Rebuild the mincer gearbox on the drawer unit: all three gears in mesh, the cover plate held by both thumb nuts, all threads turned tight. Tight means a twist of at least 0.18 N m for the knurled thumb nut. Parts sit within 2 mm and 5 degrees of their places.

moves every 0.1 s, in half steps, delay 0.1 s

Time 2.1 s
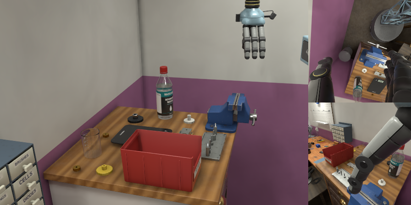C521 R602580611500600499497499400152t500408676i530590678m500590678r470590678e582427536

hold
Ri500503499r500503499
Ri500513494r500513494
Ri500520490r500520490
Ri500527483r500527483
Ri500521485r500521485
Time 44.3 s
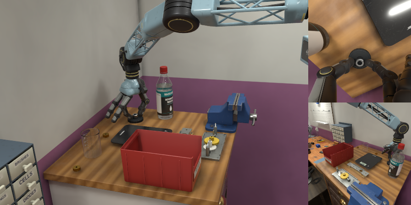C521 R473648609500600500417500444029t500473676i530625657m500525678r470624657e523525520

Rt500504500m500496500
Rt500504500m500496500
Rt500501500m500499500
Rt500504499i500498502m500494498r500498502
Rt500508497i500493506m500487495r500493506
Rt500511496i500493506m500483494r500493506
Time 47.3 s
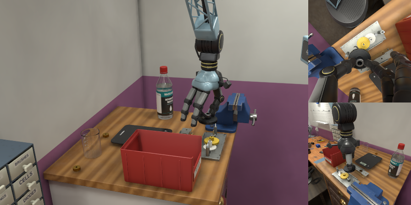C521 R550626547499600500417499444019t500478675i530595676m500520677r470595676e530466479

R508534501
R502524499499500498500
R500512500
hold
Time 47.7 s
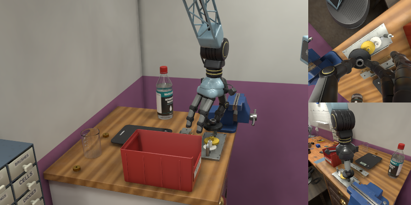C521 R554633547500600500417500444019t500478675i530595676m500520677r470595676e527472482

hold
R500500500
hold
hold
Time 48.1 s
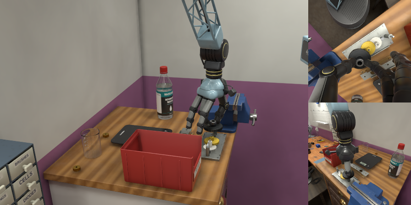C521 R554633547500600500417500444019t500478675i530595676m500520677r470595676e527473483

R503506500
R506512500
R506518500
R503522500
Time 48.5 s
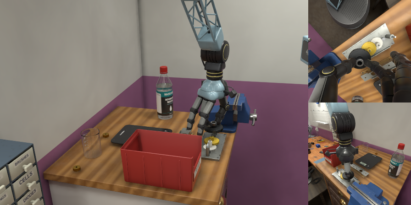C521 R554635547500600500417500444019t500478675i530595676m500520677r470595676e526474483

R501524502
R500524500e489528499
R500518500
R500512500
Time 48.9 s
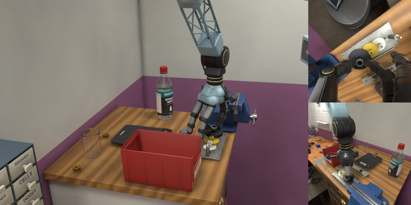C521 R554640547500600500417500444019t500478675i530595676m500520677r470595676e524479484

hold
R502502499
hold
hold
Rt500506498m500492497
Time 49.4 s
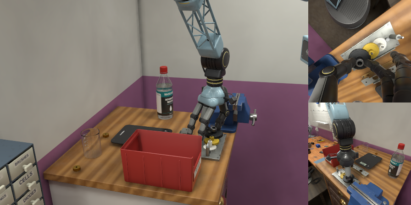C521 R554641548500600500417500444019t500478675i530595676m500521677r470595676e524481484

Rt500501500m500499500
Rt500499500m500501500
Rt500499500
Rt500499500m500501500
Rt500499500
Rt500495500i500502499m500505500r500502499
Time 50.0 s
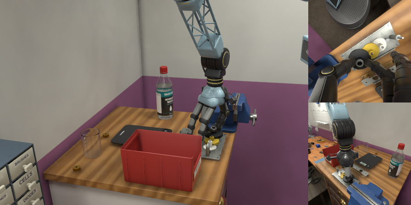C521 R554641547500600500417500444023t500476676i530595676m500523678r470595676e523481484

Rt500489500i500515492m500508500r500515492
Rt500487500i500517491m500511500r500517491
Rt500488500i500516490m500511500r500516490
Ri500515489r500515489
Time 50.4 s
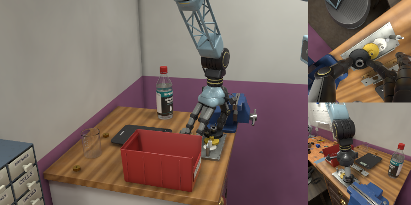C521 R554641547500600500417500444042t500466676i530609669m500532678r470609669e523481484

Ri500512490r500513490
Ri500509493
Rr500505496
hold
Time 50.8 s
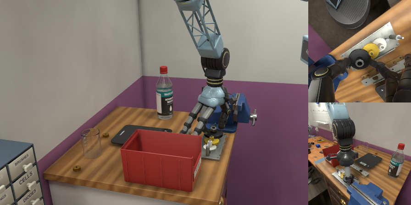C521 R554641547500600500417500444054t500460676i530624657m500537678r470624657e523481484

hold
R500494500
R500482500
R494458500500504500500i500501500
R487432500500510503500
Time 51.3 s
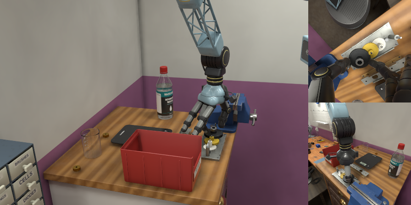C521 R554639547500600500417500444054t500460676i530624657m500537678r470625657e524479484

R472420501498524504500e535420483
R453426500497538505500
R433448499497554505500
R418476499496566508500
